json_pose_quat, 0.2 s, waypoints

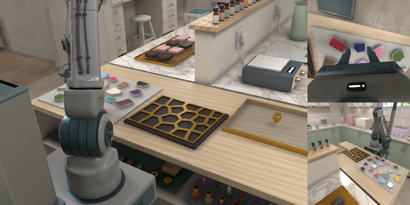R 340 325 53, 0 0 -100, -29 96 0, 52. Camera -382 -544 609, 71 53 -47, 57 -82 -5
{"arm": {"position": [0.340, 0.325, 0.053], "rotation": [0.002, 0.147, -0.989, 0.000], "gripper": 0.052}}

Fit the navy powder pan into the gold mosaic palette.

{"arm": {"position": [0.341, 0.328, 0.052], "rotation": [0.002, 0.148, -0.989, -0.003]}}
